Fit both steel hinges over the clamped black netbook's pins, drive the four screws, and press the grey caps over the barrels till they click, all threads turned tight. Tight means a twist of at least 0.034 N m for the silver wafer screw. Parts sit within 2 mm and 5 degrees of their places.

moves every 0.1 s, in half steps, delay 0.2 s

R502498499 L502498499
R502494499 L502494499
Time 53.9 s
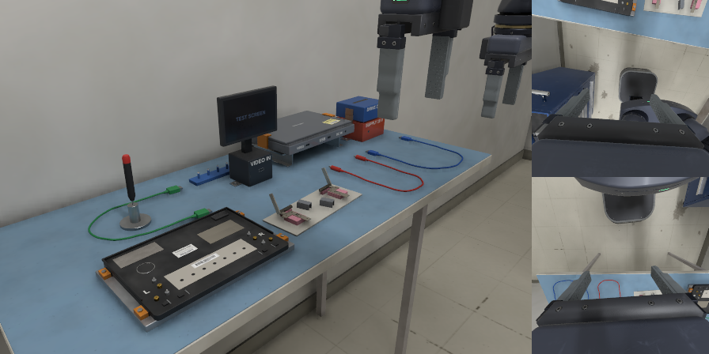C524 R605551434500600500431500427110e682478426 L542531369500600500569500573110e587479305

R502480499e500482500 L503480498e500482500
R503464498e502464499 L503462498e502464499
R503448498e502454499 L503448498e500454500
R502448499e502456499 L502448499e498456501
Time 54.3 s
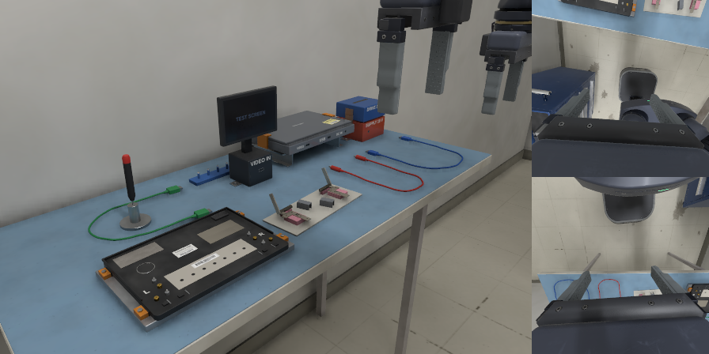C524 R605548434500600500431500427110e682477426 L542528369500600500569500573110e587478306

R502450499e500458500 L503452501e498458501
R502456499e500458500 L502456499e500458500
R502462499e500458500 L502460499e500458500
R502474499e497460502 L502472499e502460499
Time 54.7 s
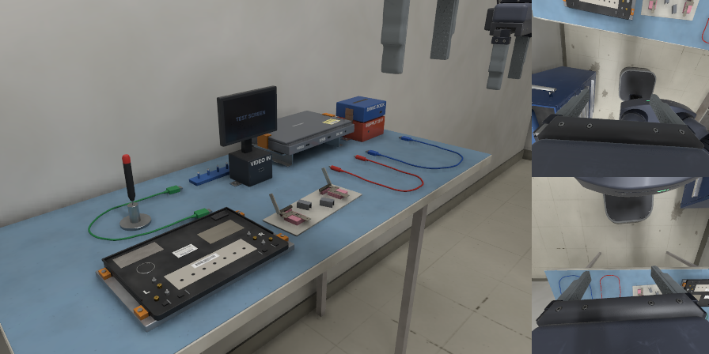C524 R605537434500600500431500427110e682467425 L542518369500600500569500573110e587468306

hold
hold
hold
hold
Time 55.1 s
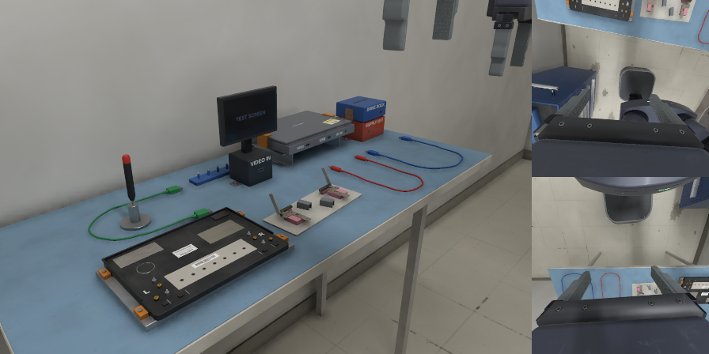C524 R605533434500600500431500427110e682460426 L542514369500600500569500573110e587461306

hold
B501501502
B507503509
B518508521
L497500499 B530513535
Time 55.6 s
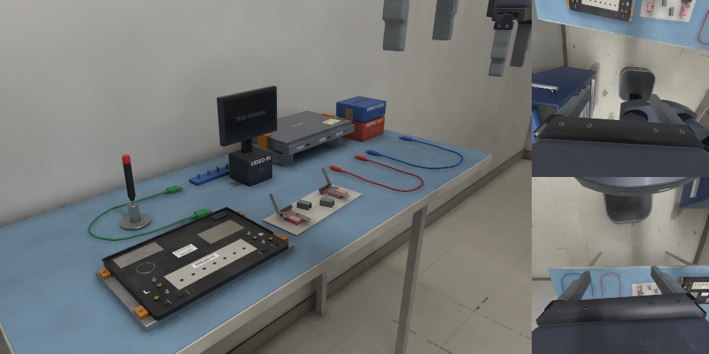C524 R605533434500600500431500427110e681460426 L542513369500600500568500573110e587461305

B540519548
B548523557
B554527565
B558529571
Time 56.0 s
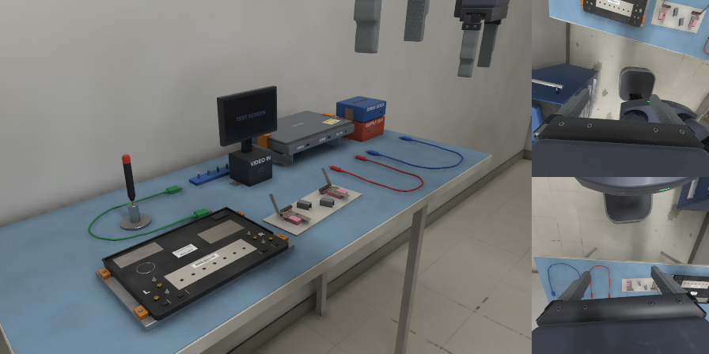C524 R587533433500600500439500421110e663460432 L530513362500600500561500579110e580461303

B559530573
B558529571
B558528570
B552525564
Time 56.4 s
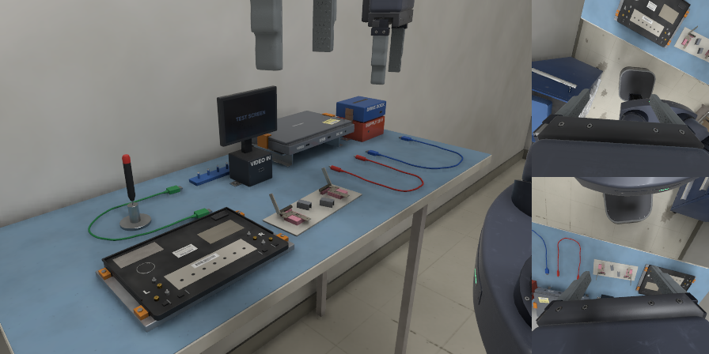C524 R546533425500600500455500411110e622460439 L504514345500600500545500590110e566461297

B545522554
B536517544
B526512531
B514506517
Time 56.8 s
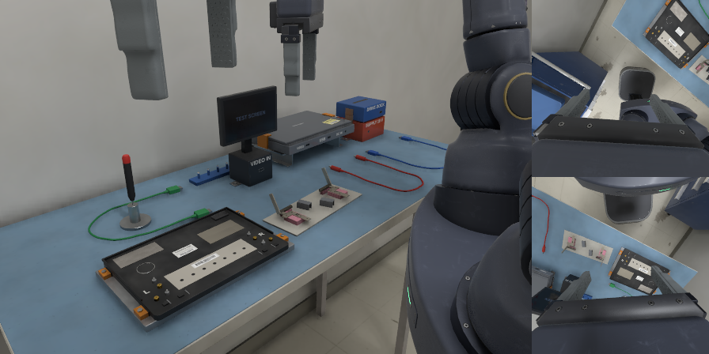C524 R510533411501600500473500404110e583460438 L485514324500600500527500596110e555461288

hold
hold
R504498502
hold
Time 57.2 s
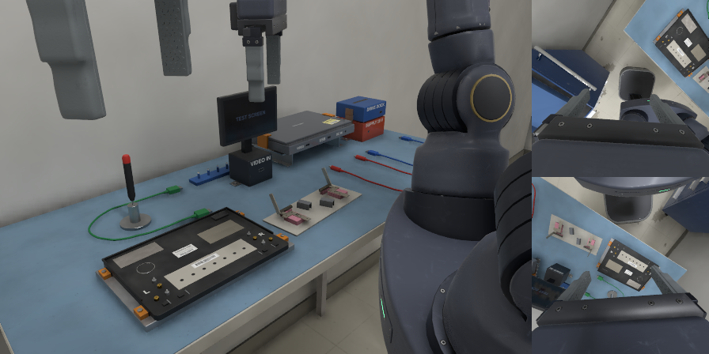C524 R500533404500600500479500402110e570460437 L480513316500600500521500598110e552461285

hold
hold
hold
hold
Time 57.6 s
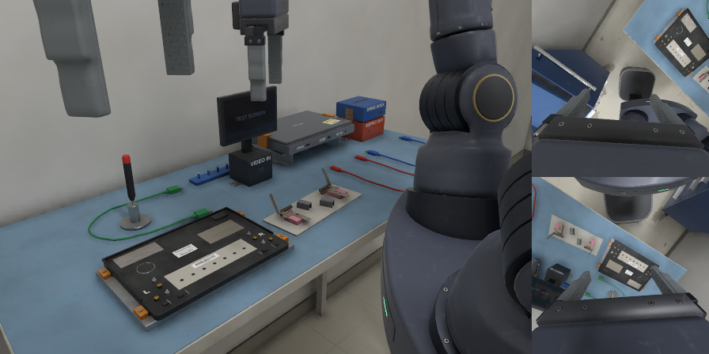C524 R500533404500600500479500402110e570460437 L480513316500600500521500598110e551461285

R507506508500502500460
R512516521500504500460
R524536551500510500460
R539554577500516500500
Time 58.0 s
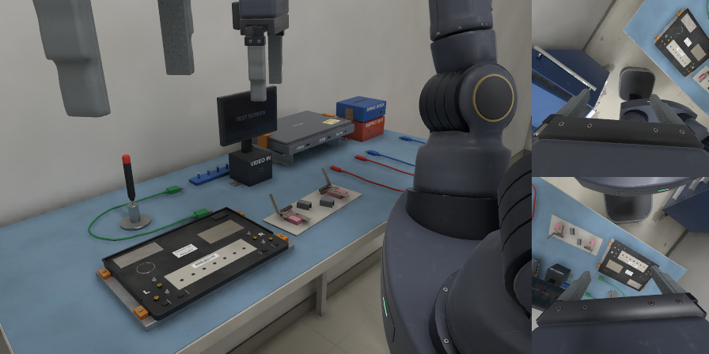C524 R500533405500600500478500402110e570460437 L480513316500600500521500598110e551461285

R549568594500522500460
R553576605500524500460
R553580608500524500460
R553578605501524502464
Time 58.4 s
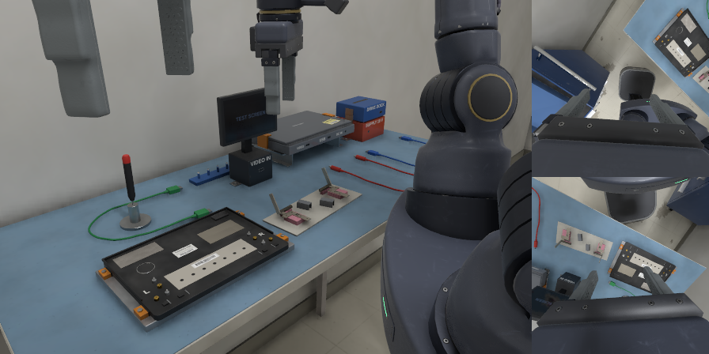C524 R507544419501600500468500405076e578461439 L480513316500600500521500598110e551461285

R553578605503524501500
R553578605502522499500
R553578605500522500500
R554580610501524502500
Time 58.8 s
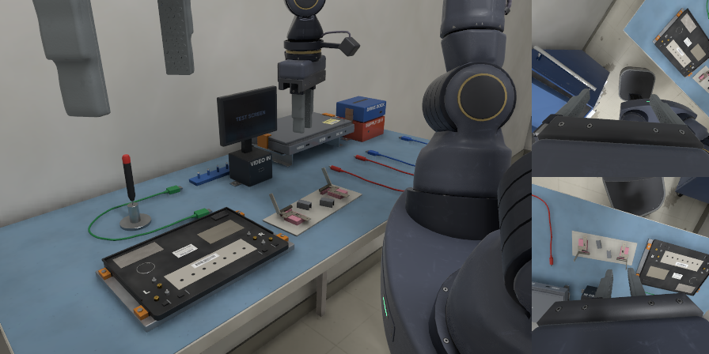C524 R518561442500600500451500413026e584461440 L480513316500600500521500598110e551461285

R549574601503522501500
R546572593502520499500
R535562570502516499500
R522550547503512501500
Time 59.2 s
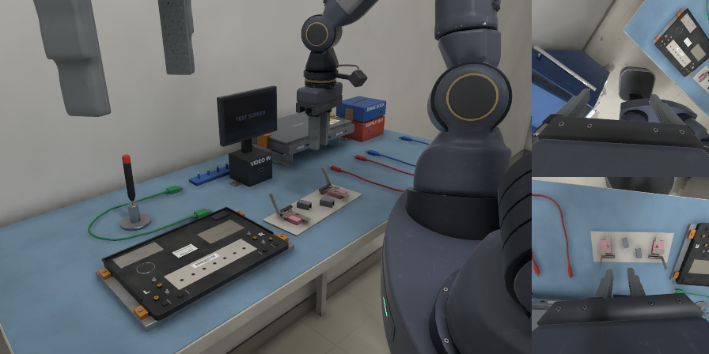C524 R528578464500600500438500422026e577462443 L480513316500600500521500598110e551461285

R511534524
R505518509
R503508501500500500500
R502502499
